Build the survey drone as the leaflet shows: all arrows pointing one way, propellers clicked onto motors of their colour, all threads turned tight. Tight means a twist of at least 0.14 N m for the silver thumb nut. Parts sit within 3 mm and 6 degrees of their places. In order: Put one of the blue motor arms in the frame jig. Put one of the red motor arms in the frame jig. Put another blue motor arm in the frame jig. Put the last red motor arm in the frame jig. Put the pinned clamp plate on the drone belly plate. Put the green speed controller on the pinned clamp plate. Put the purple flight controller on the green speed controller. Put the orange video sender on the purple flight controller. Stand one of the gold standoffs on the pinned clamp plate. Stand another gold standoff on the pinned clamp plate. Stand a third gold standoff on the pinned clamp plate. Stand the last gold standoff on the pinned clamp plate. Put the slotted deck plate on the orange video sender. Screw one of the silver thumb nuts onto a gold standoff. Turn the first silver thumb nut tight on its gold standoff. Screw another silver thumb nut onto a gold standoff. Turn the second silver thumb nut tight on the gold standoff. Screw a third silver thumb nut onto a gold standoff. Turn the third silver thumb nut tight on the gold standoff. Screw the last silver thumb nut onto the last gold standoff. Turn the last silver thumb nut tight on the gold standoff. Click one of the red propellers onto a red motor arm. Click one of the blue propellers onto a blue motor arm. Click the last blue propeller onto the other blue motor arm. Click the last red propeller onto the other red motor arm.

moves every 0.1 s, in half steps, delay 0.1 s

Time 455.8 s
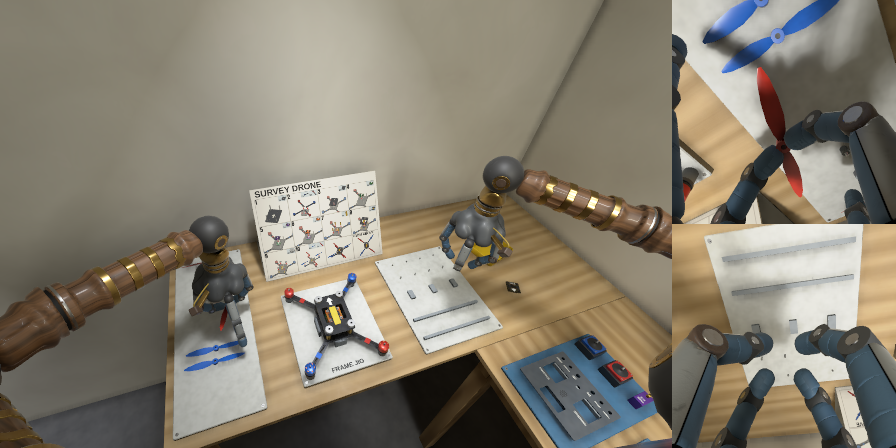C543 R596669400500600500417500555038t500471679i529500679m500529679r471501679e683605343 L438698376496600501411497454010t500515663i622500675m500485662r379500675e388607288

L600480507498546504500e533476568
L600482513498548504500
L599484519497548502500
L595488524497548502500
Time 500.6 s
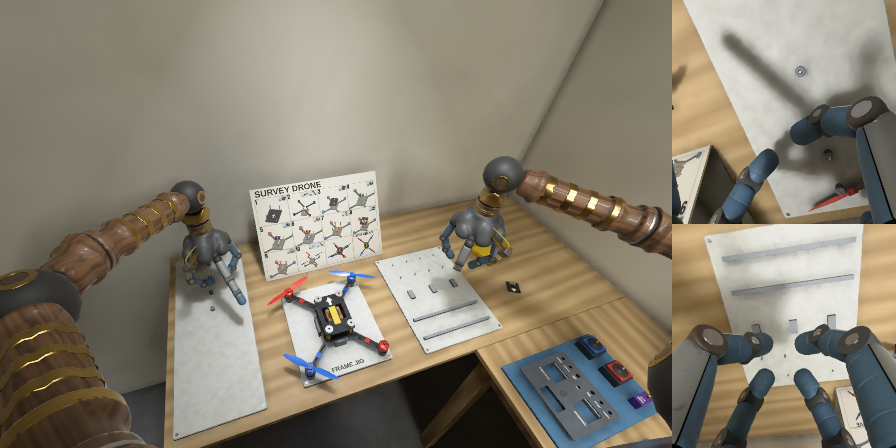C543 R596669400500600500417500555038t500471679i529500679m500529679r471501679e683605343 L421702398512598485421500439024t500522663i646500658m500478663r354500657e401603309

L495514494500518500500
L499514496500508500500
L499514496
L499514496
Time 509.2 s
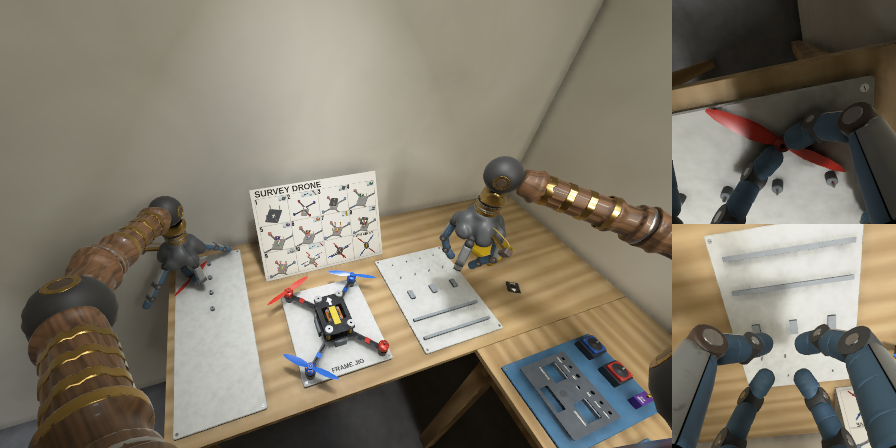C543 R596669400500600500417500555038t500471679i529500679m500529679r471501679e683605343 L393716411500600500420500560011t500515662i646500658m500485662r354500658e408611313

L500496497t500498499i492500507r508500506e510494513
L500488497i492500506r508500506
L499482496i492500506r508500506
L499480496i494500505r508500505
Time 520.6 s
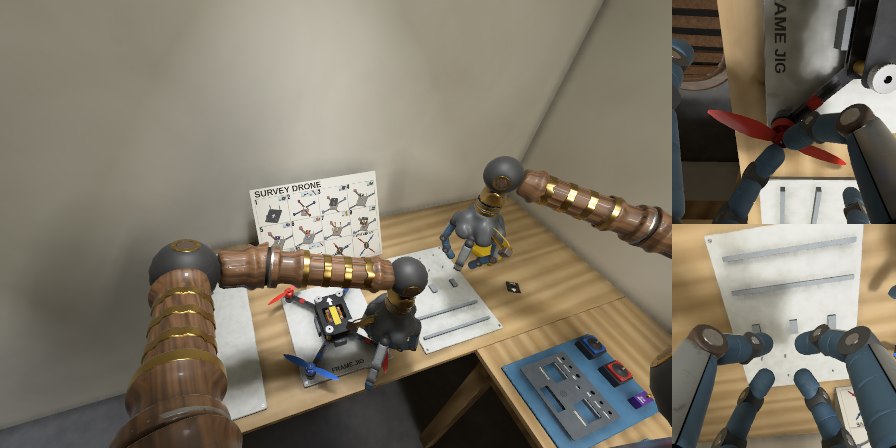C543 R596669400500600500417500555038t500471679i529500679m500529679r471501679e683605343 L541702353500600500409500542007t500513664i616500677m499487664r384500677e440612334

hold
L496502495
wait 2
Lt500485488m500522482
Lt500494495m500510493
Lt500501500m500500501
Lm500499500
Lt500502500m500498500
Lt500503500m500496500
Lt500505500i502500499m500494500r498500499
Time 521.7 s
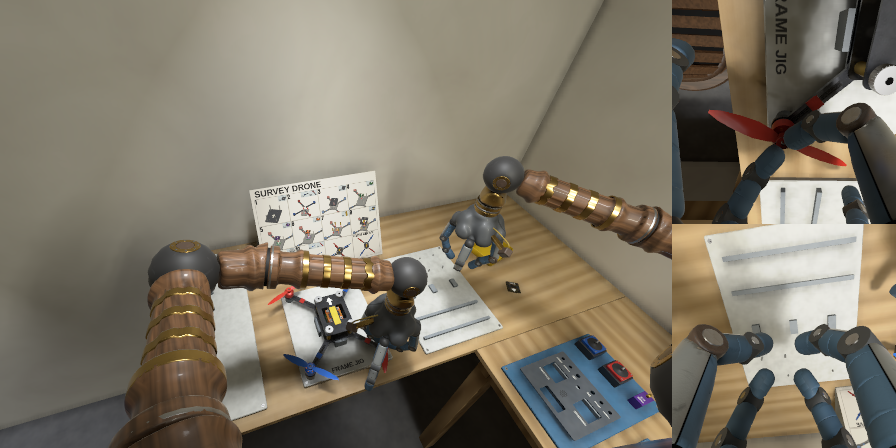C543 R596669400500600500417500555038t500471679i529500679m500529679r471501679e683605343 L540702353500600500409500542010t500515664i616500676m499485663r384500677e440612334

Lt500507500i514500493m501491500r485500492
Li521500489m501494500r483500491
Lt500503499i517500490r483500490
Li515500489r484500489
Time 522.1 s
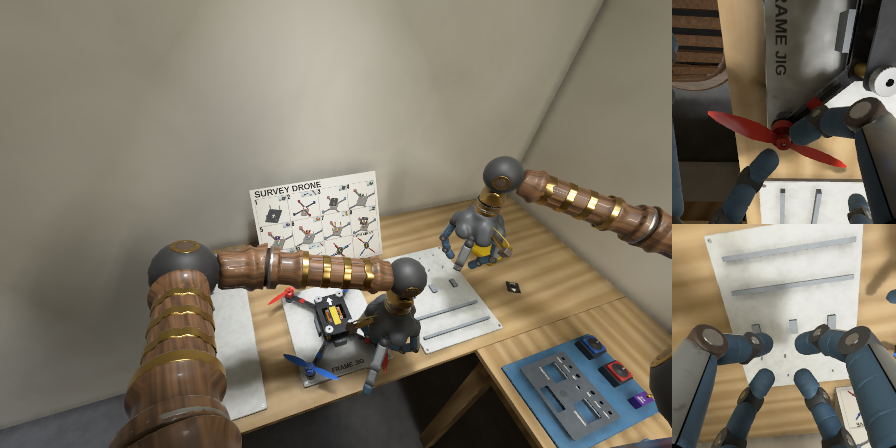C543 R596669400500600500417500555038t500471679i529500679m500529679r471501679e683605343 L540702353500600500409500542024t500522664i635500667m500478663r368500669e440613334

L495486496t500506499i506500495m500495499r487500490
L489472496t500512500i507500494m500489500r490500492
L468454491500498500500t500514504m500484506
L444438485t500516513m500482514e444460485
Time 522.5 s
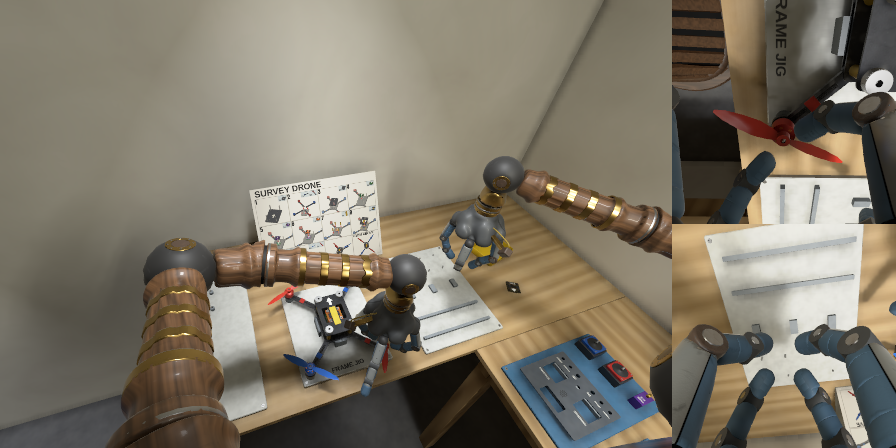C543 R596669400500600500417500555038t500471679i529500679m500529679r471501679e683605343 L537697352500600500409500541044t500532664i637500665m500469664r355500659e436610333

L423430480500496500500t500516515m500481515r499500499e425454473
L413432477500494500500t500517511m500482510e417458462
L408436477498494501500t500517504m500482504e414456455
L405438476498496501500t500517501m500482501
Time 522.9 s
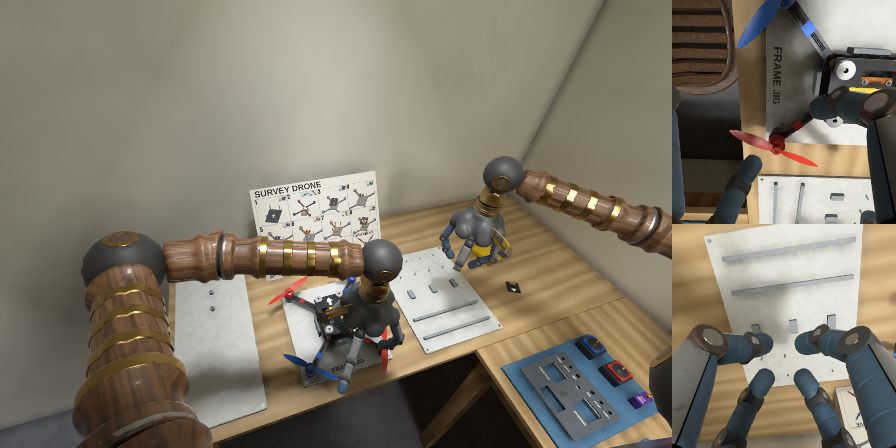C543 R596669400500600500417500555038t500471679i529500679m500529679r471501679e683605343 L519682348500600501407500538086t500552679i637500665m500447679r354500658e418600325

L405440476498496501500t500518500m500481500
L405442476498494501500t500520500m500481500
L402442476498494501500t500520500m500481500e425458429
L402442476498494501500t500515500m500485500e424454422
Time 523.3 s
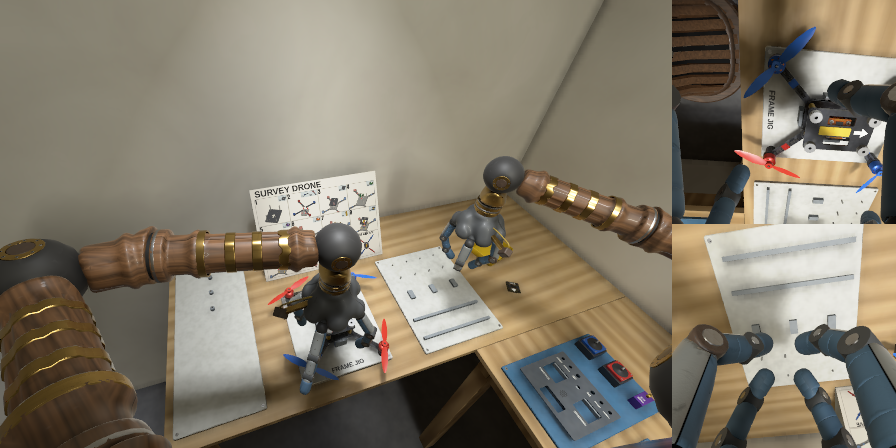C543 R596669400500600500417500555038t500471679i529500679m500529679r471501679e683605343 L498669343500600501406500534133t500576679i637500665m500424679r354500658e399591310

L402444476498494501500e431456417
L402446476498494501500e432460409
L401446474498494501500e438464404
Re496498505 L399446475498494501500e446464401
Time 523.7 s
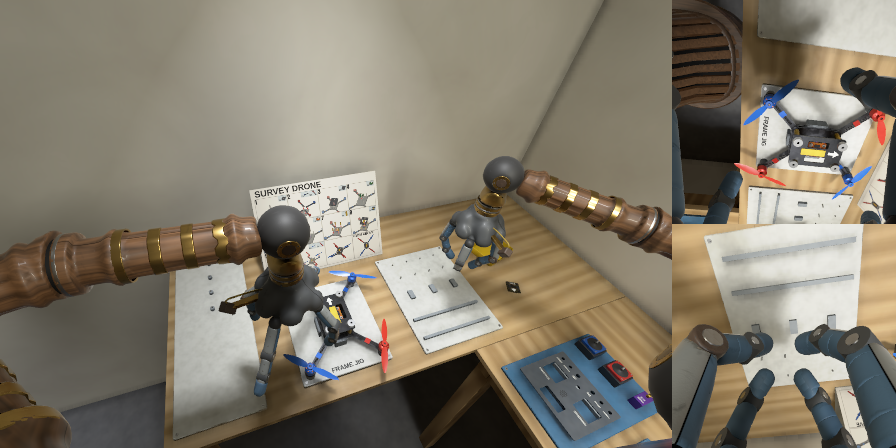C543 R596669400500600500417500555038t500471679i529500679m500529679r471501679e683605343 L476657338500600501405500530149t500584679i637500665m500415679r354500658e384582289

Re496494505 L400446477498494501500e455466399
L400446477500494500500e461468397
Re496502505 L404450475500494500500e467472402
L405450476498494501500e477474410
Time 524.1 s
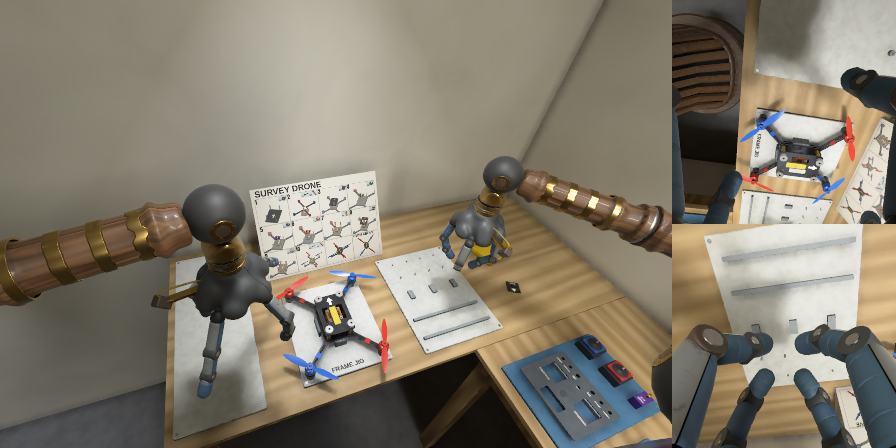C543 R596669400500600500417500555038t500471679i529500679m500529679r471501679e683604343 L455645333501600501403500526150t500584679i637500665m500415679r354500658e375574265

L417458479498494501500e485482424
L431464484e491478437
L453476487500498503500
L471482492
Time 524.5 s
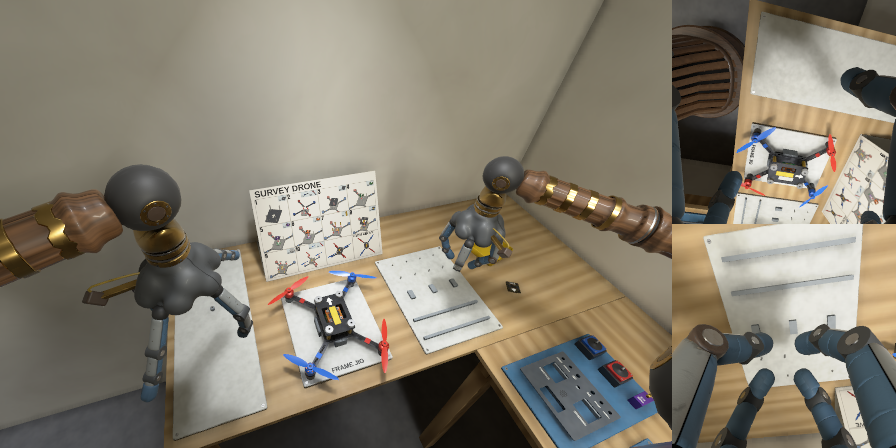C543 R595669400500600500417500555038t500471679i529500679m500529679r471501679e683604343 L439637329500600500403500523150t500584679i637500665m500415679r354500658e372571249

L486492495500498500500
hold
hold
hold
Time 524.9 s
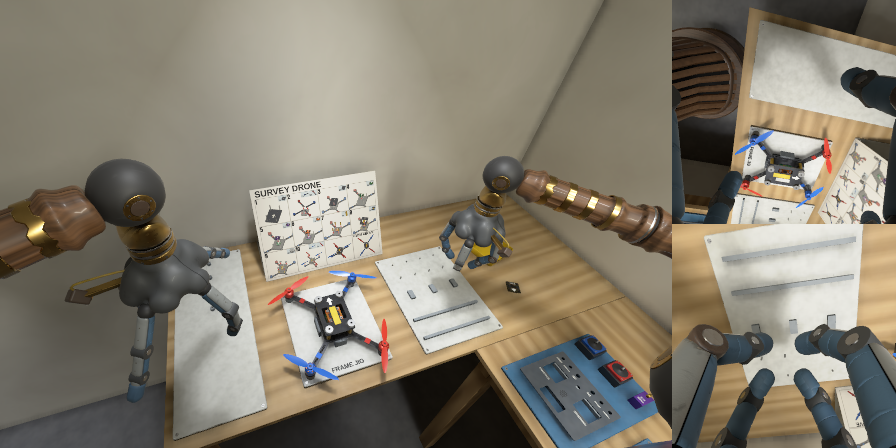C543 R596669400500600500417500555038t500471679i529500679m500529679r471501679e683604343 L437636329500600500402500522150t500584679i637500665m500415679r354500658e372570248

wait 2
L502498499
hold
L502500499
hold
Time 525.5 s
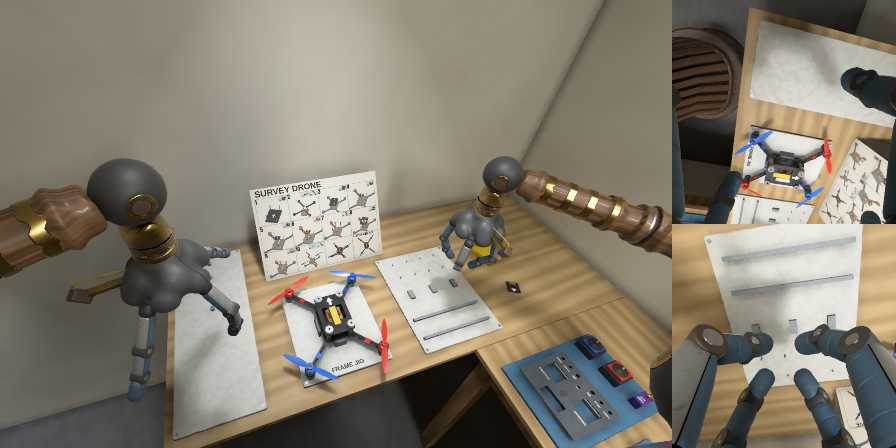C543 R596669400500600500417500555038t500471679i529500679m500529679r471501679e683604343 L438636329500600500402500522150t500584679i637500665m500415679r354500658e372570248

hold
L500498497
hold
hold
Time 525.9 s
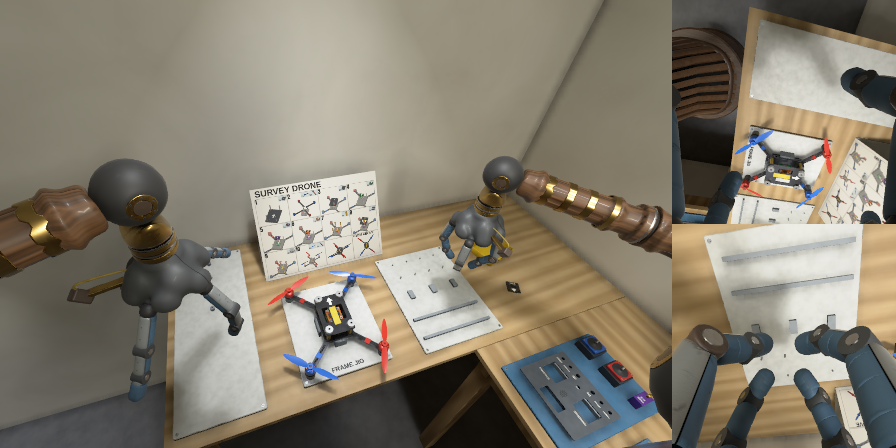C543 R596669400500600500417500555038t500471679i529500679m500529679r471501679e683604343 L438636329500600500402500522150t500584679i637500665m500415679r354500658e372570248

hold
hold
hold
hold
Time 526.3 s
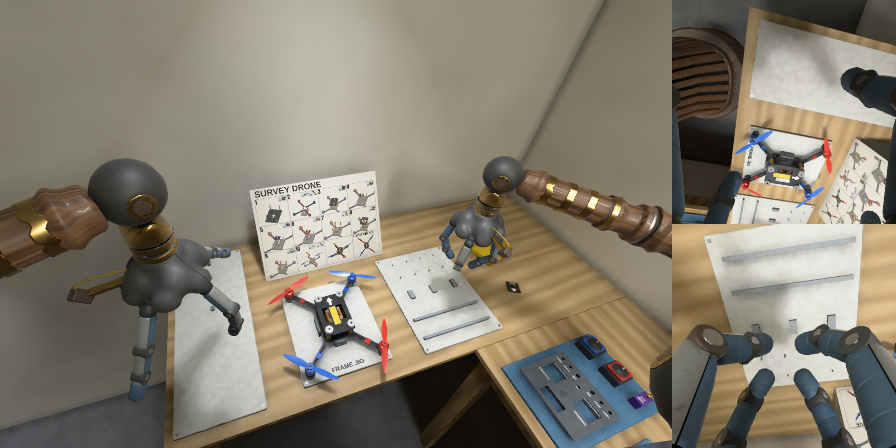C543 R596669400500600500417500555038t500471679i529500679m500529679r471501679e683604343 L438636329500600500402500522150t500584679i637500665m500415679r354500658e372570248

done
